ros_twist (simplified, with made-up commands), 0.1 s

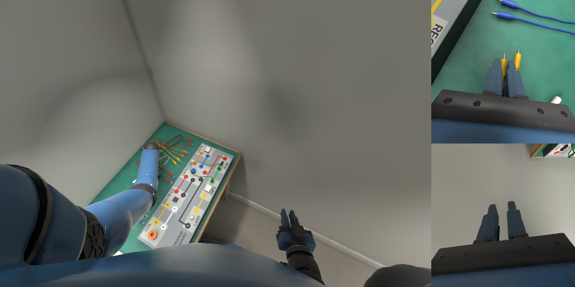R 283 -216 255, 87 0 -49, 0 100 0, 18. L 356 400 29, -68 3 -73, 4 100 0, 10. Base. Camera 101 12 900, 57 9 -82, 16 -99 0

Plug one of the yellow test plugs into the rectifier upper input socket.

right_twist: {linear: {x: 0.000, y: 0.000, z: 0.000}, angular: {x: 0.00, y: 0.00, z: 0.00}}
right_gripper: {position: 0.018}
left_twist: {linear: {x: 0.028, y: 0.022, z: 0.077}, angular: {x: 0.18, y: -0.58, z: -0.18}}
left_gripper: {position: 0.000}
cmd_vel: {linear: {x: 0.000, y: 0.000}, angular: {z: 0.00}}
